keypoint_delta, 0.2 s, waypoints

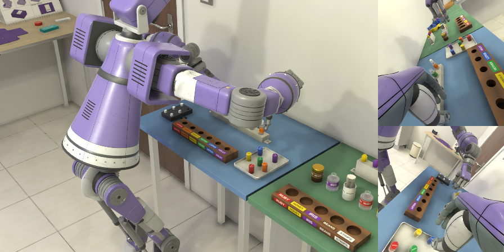R 226 874 1475, 0 100 0, -55 0 83, 26, tips 15 26 124, 23 67 125, 6 67 125, -10 40 66. L 58 939 1777, 1 100 0, -85 1 52, 22, tips 15 -28 124, 23 -66 125, 6 -66 125, -10 -40 66. Base. Camera 1868, -2 51 86, 100 3 0

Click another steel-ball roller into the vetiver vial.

R500500500498500504503500496t500500500i500500500m500500500r500501500 L453503530495500502503500497t500500500i500500500m500500500r500500500 B500500500
